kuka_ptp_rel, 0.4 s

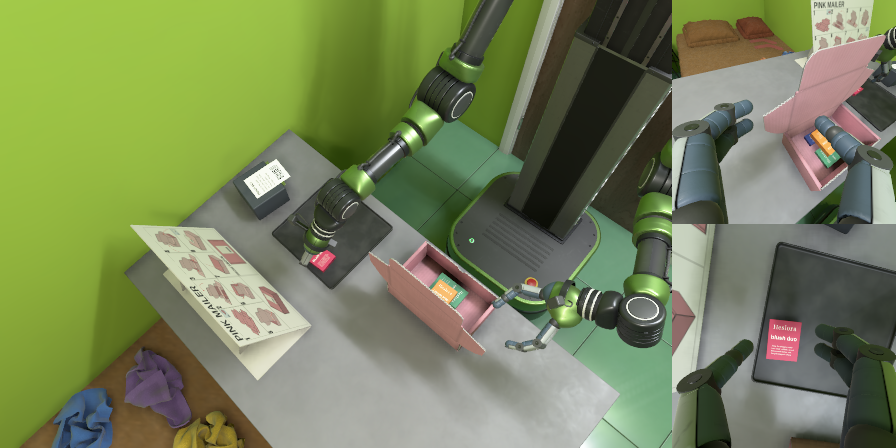R joints 5 28 59 -3 -47 154, 704 -323 94, 2 -34 -94, -96 -26 7, 68, tips 0 -43 146, 12 42 147, -12 42 146. L joints 16 5 99 71 -99 31, 601 167 252, 72 -51 -47, -57 -82 0, 68, tips 0 44 145, 12 -42 147, -12 -42 147. Torso joints 758. Base. Camera 948 182 1304, -24 -37 -90, -68 72 -12

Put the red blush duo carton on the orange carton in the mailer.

R: PTP_REL {A1 0.08, A2 3.99, A3 -15.79, A4 -0.86, A5 11.79, A6 1.06}
R: GRIP(68.3)
